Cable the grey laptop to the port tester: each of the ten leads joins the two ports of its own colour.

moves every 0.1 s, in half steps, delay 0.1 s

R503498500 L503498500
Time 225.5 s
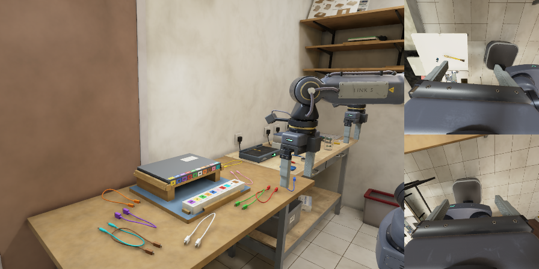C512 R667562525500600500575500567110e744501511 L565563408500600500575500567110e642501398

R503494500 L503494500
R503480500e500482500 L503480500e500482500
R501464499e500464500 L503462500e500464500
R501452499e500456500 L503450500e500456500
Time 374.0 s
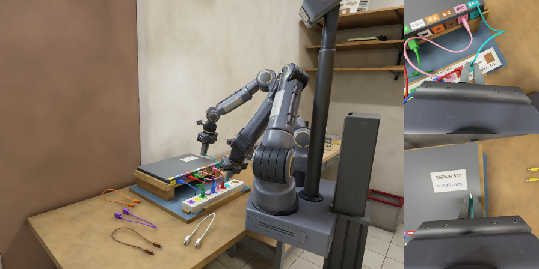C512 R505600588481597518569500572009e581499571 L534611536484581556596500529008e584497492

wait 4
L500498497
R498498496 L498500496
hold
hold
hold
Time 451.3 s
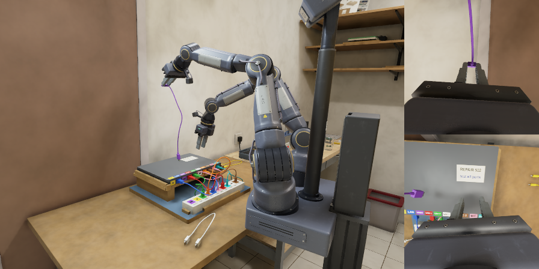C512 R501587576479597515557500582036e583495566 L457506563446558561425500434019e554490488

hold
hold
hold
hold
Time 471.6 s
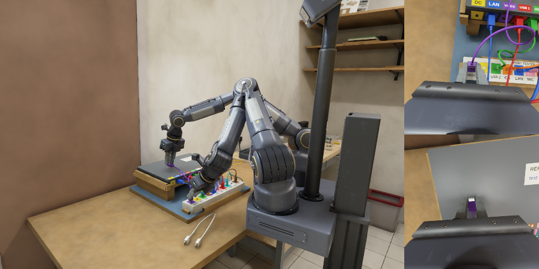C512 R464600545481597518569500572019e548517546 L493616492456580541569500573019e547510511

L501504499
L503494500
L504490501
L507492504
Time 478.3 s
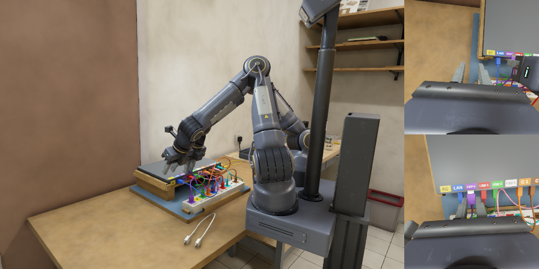C512 R489602521477595521569500573019e560501534 L467588493460583539569499573031e550492489

R501540499500500500500 L446418458491500492500
R500526503 L459426462493498493500
R501512501 L472446471496498496500
R501504501 L482464484497500497500
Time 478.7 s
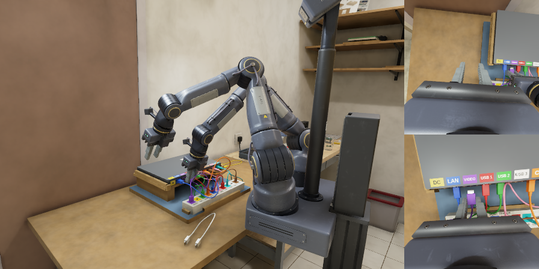C512 R490611520478595522569500573019e557504531 L452570484465588532568500573031e543493489

R501500501 L491482492
L497492497
hold
hold
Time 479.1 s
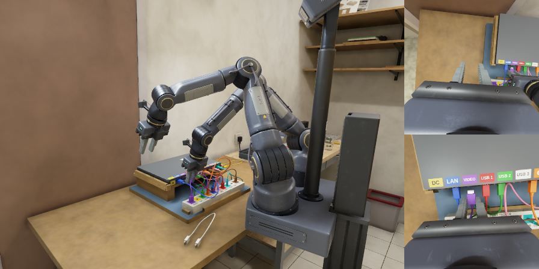C512 R490612520477595522569500573019e557504531 L450567483466589532568500573031e541493488

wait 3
L504500501
hold
L504498501
hold
hold
R500496503
R496496507
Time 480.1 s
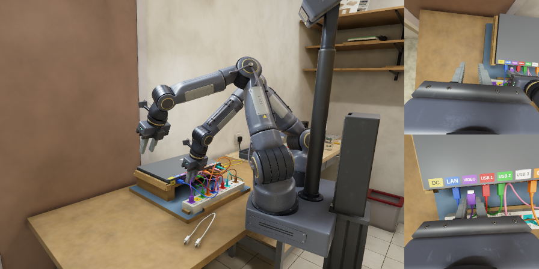C512 R490612520477595522569500573019e557504531 L450567483466589532568500573031e542493488

R492496512
R489498515
R493498510
hold
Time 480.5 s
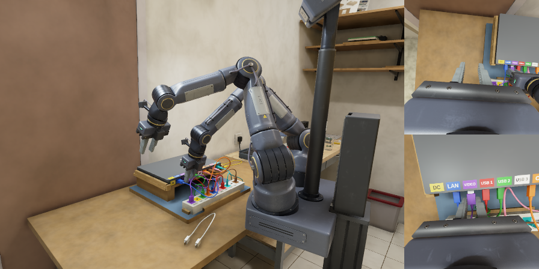C512 R488611522478595521569500573019e556505533 L450567483466589532568500573031e542493488

hold
R493498510
R489498512
R486498515
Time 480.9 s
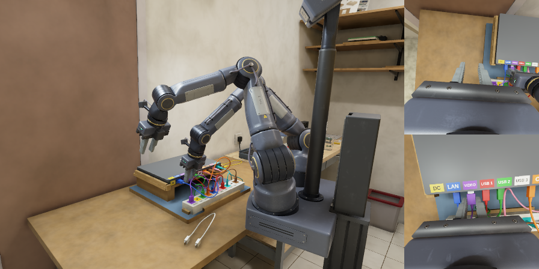C512 R488611522478595521569499573019e556505533 L451567483466589532568500573031e542493488

R485498516
R482498519
R485496516
R484496518
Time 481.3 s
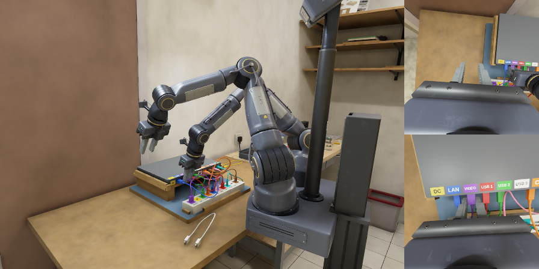C512 R487611523479596521569499573019e555506534 L451567483466589532568500573031e542493488

hold
hold
hold
R493498510502500504500
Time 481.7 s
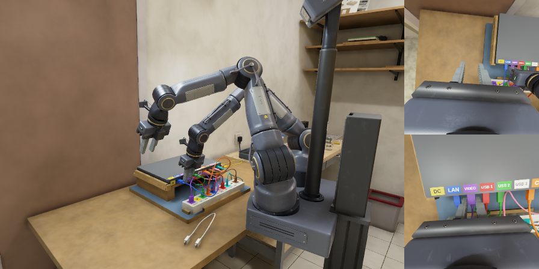C512 R487611523480596520568499573019e555506535 L451567483466588532568500573031e542493488

R500498503500500500510
R501498501500500500509
R501498501
hold
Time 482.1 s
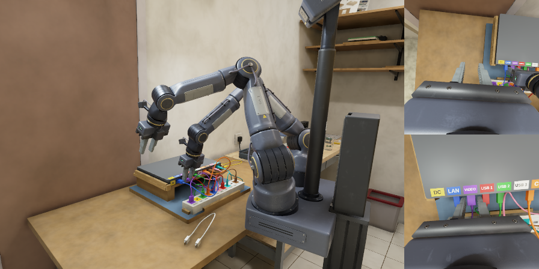C512 R487611523480596520569499573029e555506535 L450567483466589532568500573031e541493489

L505496494
L508498471
L511500444
L513498422
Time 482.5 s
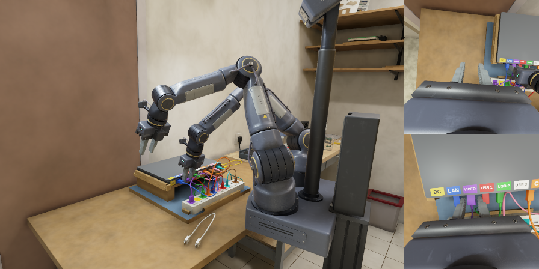C512 R487611523480596520568499573028e555506535 L451567479466589532568500573031e541492487

R503494500 L515498405
R503474500 L516498398
R503450500 L517498400
R503424500 L518498402
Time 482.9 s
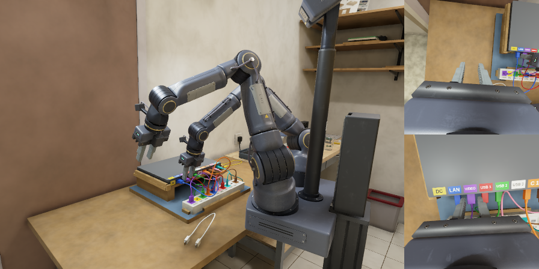C512 R487607523480596520568499573028e556505535 L453567458466588532569500573031e538488477

R503406500 L517498400
R503404500 L517498400
R504414493499500499500 L517498403
R511446461484502496500 L517498403e485494431
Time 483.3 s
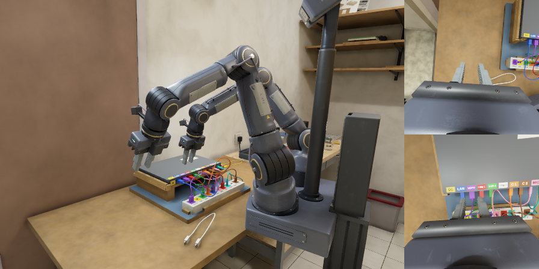C512 R487588522480596520568499573028e564498537 L456567435466588532568500573031e533486464

R519478424467502494500 L515498405e488494428
R526488390453504492500 L513498419e491498439
R531488365442506489507 L511498439
R533492356436510489500e484518532 L510498463
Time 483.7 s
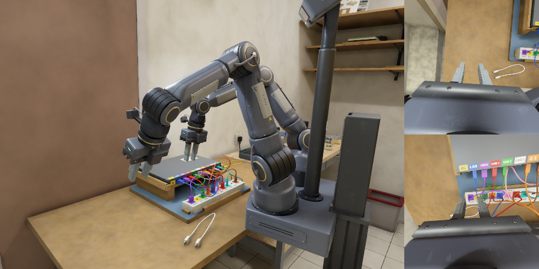C512 R491582503485599493570516569028e566497540 L459567416466588532569499573031e530485450

R534496359435516488500 L506498481
R532504360433526484500
R528514365433534481500
R526526376436544478500
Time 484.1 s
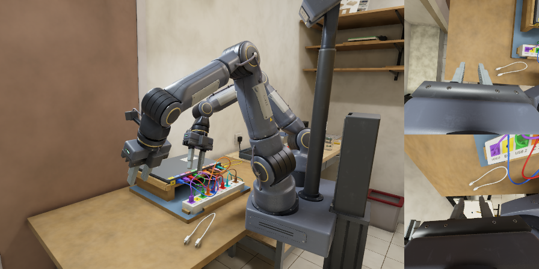C512 R497583468489582445584538539035e560503546 L459567412466589532568500573031e530485446

R522536397443552474500
R517554417451558468500
R514574439459560465500
R513600463471552467500 L503498500
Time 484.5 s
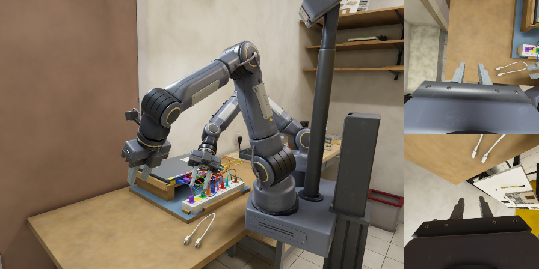C512 R500592451479563425596526495035e553511548 L459567412466589532568500573031e530485446

R515618481481542471500
R514608491489532476500
R511580497494520483500
R508550500495512490500
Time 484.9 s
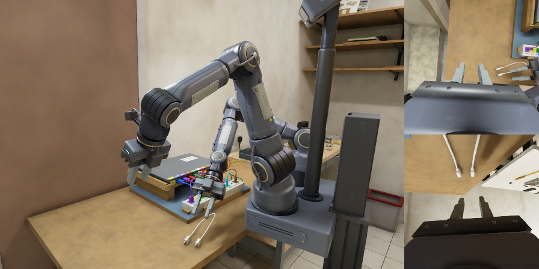C512 R502614447469559425594504465035e541531551 L459567412466589532568500573031e530485446

R506528500498506496500
hold
R503502500
R501498501500500500500
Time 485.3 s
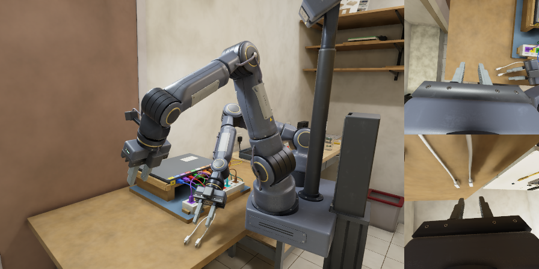C512 R503620446468559425592500461035e538539552 L459567412466589532568500573031e530485446

hold
R503502500500500500490
R501516493
R497532486500498500500
R497542486
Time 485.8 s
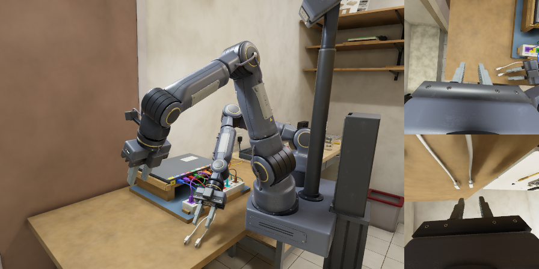C512 R502621446468559425592500461035e538541551 L459567412466589532568500573031e530485446

R497546489500498500500
R498538493
R501526499
R503514500
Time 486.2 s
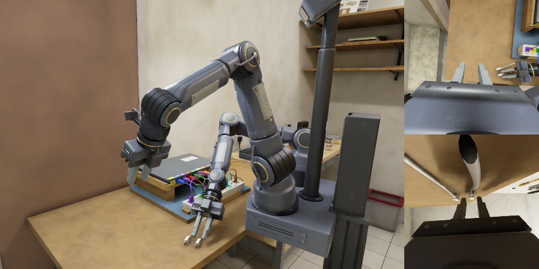C512 R501631443470559425593499463025e535551549 L459567412466589532568500573031e530485446

R503508500
hold
hold
R503498503500500500475
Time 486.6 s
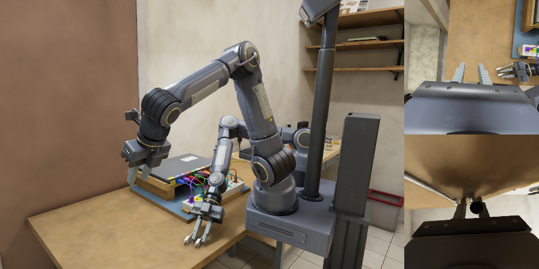C512 R501633443470559425593500462025e534553549 L459567412466589532568500573031e530485446

hold
R503498500
hold
hold
hold
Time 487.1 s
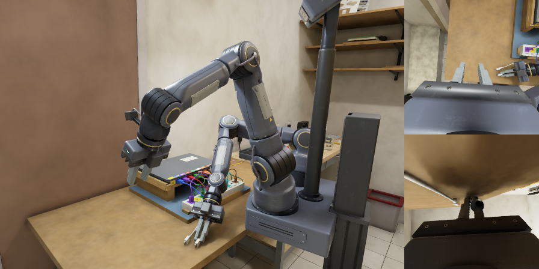C512 R501633443470559425593500462009e535553549 L459567412466589532568500573031e530485446

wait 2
R500462503500502500500
R497424506500510500500
R490394510501528501500e525390485
R484380518501546501500e539372473
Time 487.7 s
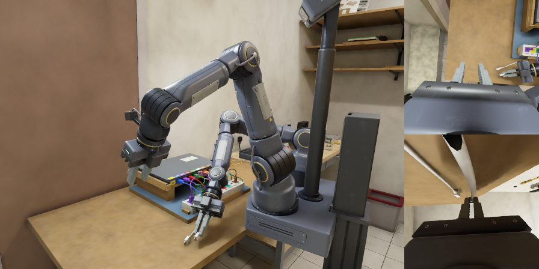C512 R501625444467559426591499459009e536545549 L459567412466589532568500573031e530485446

R475372526500556500500e557360460
R471372533499558501500e572362452
R470376541500554500500e585374453
R470376546500546500500e595386460
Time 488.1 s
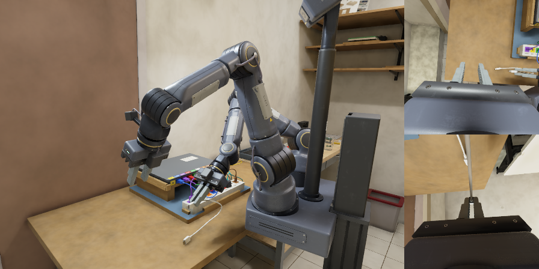C512 R494595450439559447565500424009e553509539 L459567412466589532568500573031e530485446

R469380553500538500500e595406474
R466382556501532501500e587428489
R467386559500530500500e569452505
R467384562500530500500e552470521
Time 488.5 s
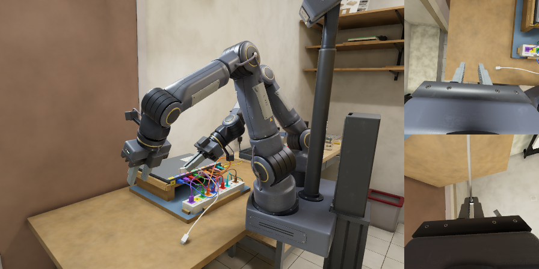C512 R488572460428559464545500410009e568495536 L459567412466589532568500573031e530485446

R467388565500528500500e536482529
R467396570500526500500
R464398579500528500500
R465402585500528500500
